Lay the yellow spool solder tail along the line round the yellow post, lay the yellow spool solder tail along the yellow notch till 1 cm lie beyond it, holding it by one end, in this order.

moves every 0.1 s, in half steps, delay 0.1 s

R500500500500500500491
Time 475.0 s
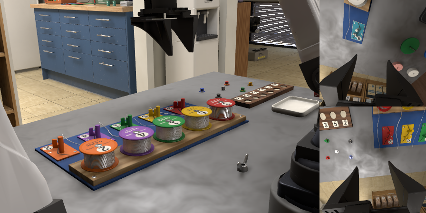C518 R511535452500600499435499424075 L415535339502600499435501424075

R492500490502502501500
R479500474503506502485
R463506454506508502500
R449514438508510503486
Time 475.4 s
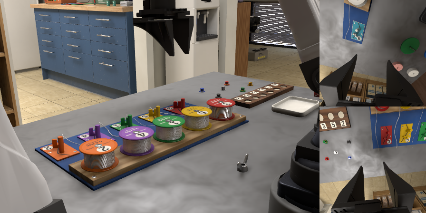C518 R509535450500600499433500426051 L415535339502600499435501424075

R445524431508510503500
R445538431507510500486
R451552437506510499500
R456568447506510499492
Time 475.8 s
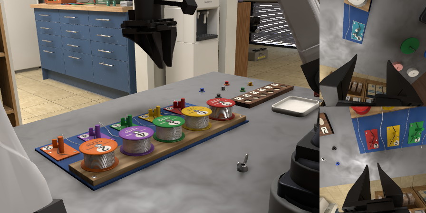C518 R499540438500600503429502429023 L415535339502600499435501424075

R470578461504510498500
R486578474505510496500
R495562485503508495500
hold
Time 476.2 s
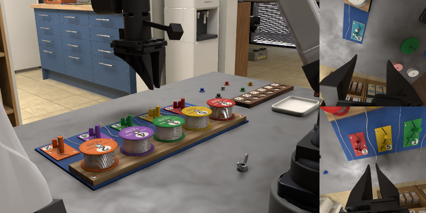C518 R494551432499600506425503434015 L415535339502600499435501424075

R501522496
hold
hold
R500518493500502500500
R495524490502504504500
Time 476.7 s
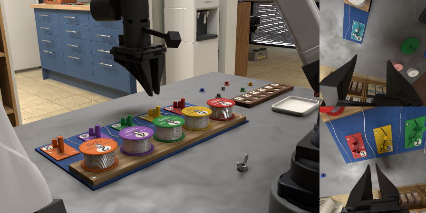C518 R493553432499600506424504435015 L415535339502600499435501424075

R493534488501504506500
R494540491501504503500
R496538495
R498532496
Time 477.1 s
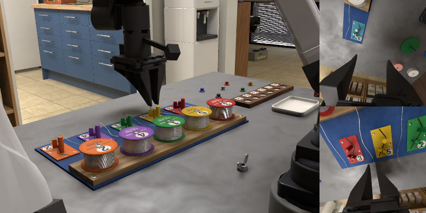C518 R493558431497600507423502437015 L415535339502600499435501424075

R501528496
R504524493498500496500
R504518493
R504514493498500496485
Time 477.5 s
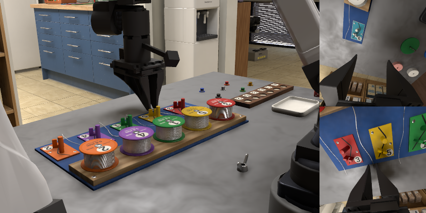C518 R492561431496600507423502437015 L415535339502600499435501424075

hold
R505512496
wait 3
R499484497499496497500
R495456497500492500500
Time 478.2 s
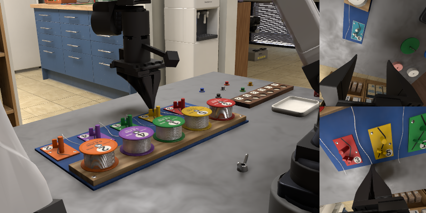C518 R492561431496600507423501437000 L415535339502600499435501424075

R489432491502484501500
R487422480503476502500
R479428463503470502500
R474444448503468499500
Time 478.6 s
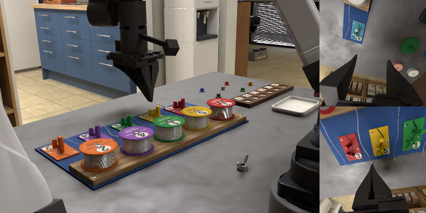C518 R491554430497600507427502432000 L415535339502600499435501424075

R470464435501466498500
R468484432502466497500
R469512437501468496500
R473538446502472494500
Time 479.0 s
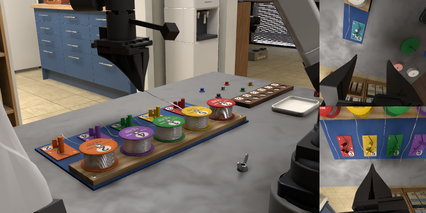C518 R486547420496600507441503419000 L415535339502600499435501424075

R482554465502478494500
R490556479502484494500
R499544490
hold
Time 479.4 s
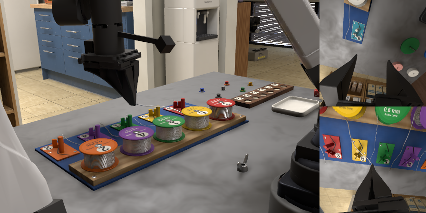C518 R483553413497600507452505412000 L415535339502600499435501424075

R502520497499496497500
hold
R502516497498498496500
R502520501496512499500
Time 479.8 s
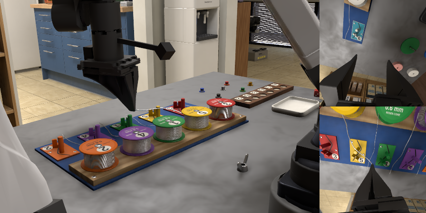C518 R482555413496600507453505412000 L415535339502600499435501424075

R499520504493526503500
R501520510494534506500
R502512518494538506500
R505502525496538507500
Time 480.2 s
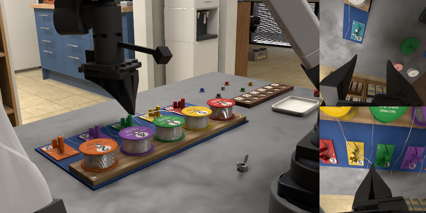C518 R482557414496600505444502417000 L415535339502600499435501424075

R508488529497538508500
R514480530498536506500
R521474530498536503500
R526474529499536502500
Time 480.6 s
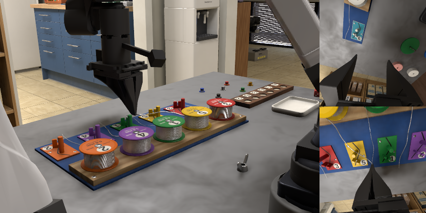C518 R483557418494600504428499431000 L415535339502600499435501424075

R529474529497536501500
R530480524497536501500
R531486522499536502500
R531492518499536502500
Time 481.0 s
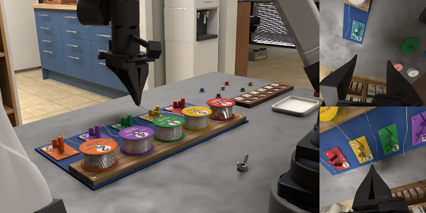C518 R486554422493600504415496447000 L415535339502600499435501424075

R531496511497536501500
R529498507497536501500
R527500503498534499500
R523500501497524498500
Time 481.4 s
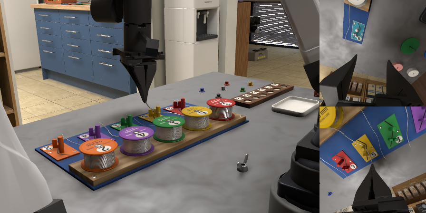C518 R489554425492600505406494466000 L415535339502600499435501424075

hold
hold
hold
R516498501500502500500
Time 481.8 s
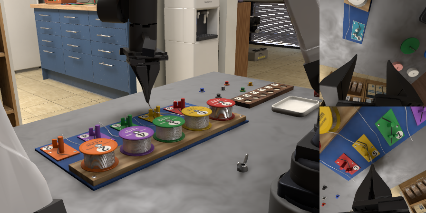C518 R490554426492600505403494476000 L415535339502600499435501424075

R518500505
R518504505500500500500
R518506502
R514504500500498500500
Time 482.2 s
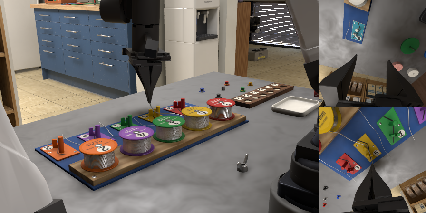C518 R491555426491599506403493476000 L415535339502600499435501424075

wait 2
R512498500
hold
R509500501500500500500
R511504502501500503500
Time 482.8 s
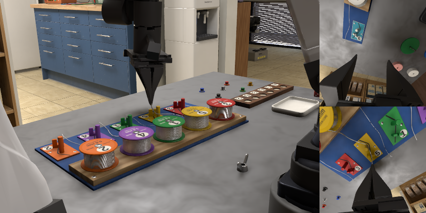C518 R492555427491599506403492476000 L415535339502600499435501424075

R509512501
R509522501498498499500
R510528499498498496500
R510532499
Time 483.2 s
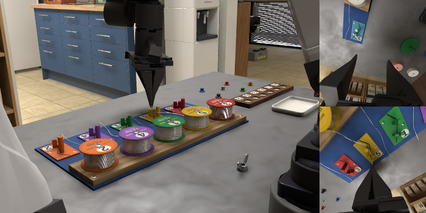C518 R492557427489599506403491476000 L415535339502600499435501424075

R510532499499500494500
hold
hold
hold
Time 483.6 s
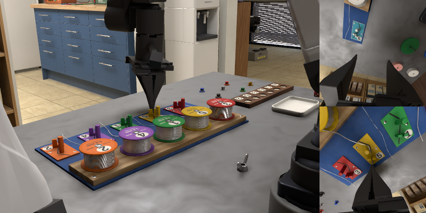C518 R492560427490599506403491476000 L415535339502600499435501424075

R510514499499500494515
hold
hold
hold
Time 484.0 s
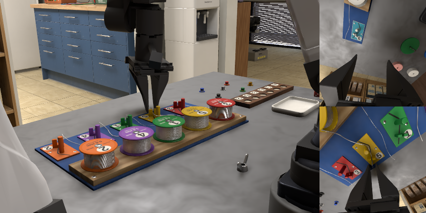C518 R492560427489599506403491476015 L415535339502600499435501424075

R510510499499500494508
R506492499500500488500
R498468499501500484526
R493430500503502488500
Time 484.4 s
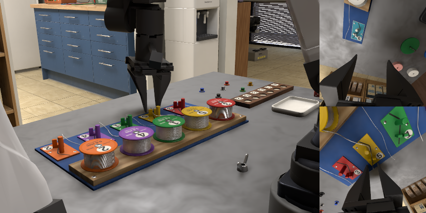C518 R493560426491599506403493475023 L415535339502600499435501424075

R489400495504500498530
R496396483503500502500
R502400475
R501424479
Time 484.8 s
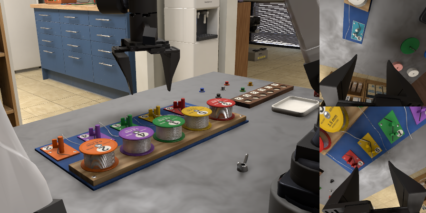C518 R492547425496600506403498476075 L415535339502600499435501424075

hold
hold
hold
hold
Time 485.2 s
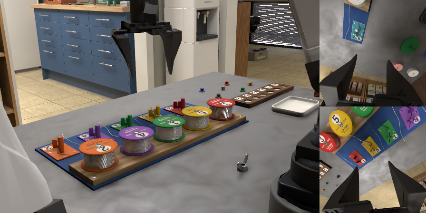C518 R493539423496600507403498476075 L415535339502600499435501424075

hold
hold
hold
hold
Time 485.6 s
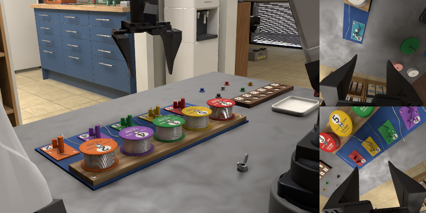C518 R493539423496600507403498476075 L415535339502600499435501424075

hold
hold
hold
hold
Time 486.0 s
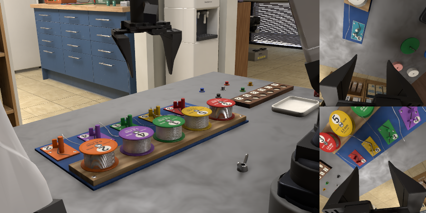C518 R493539423496600507403498476075 L415535339502600499435501424075

done
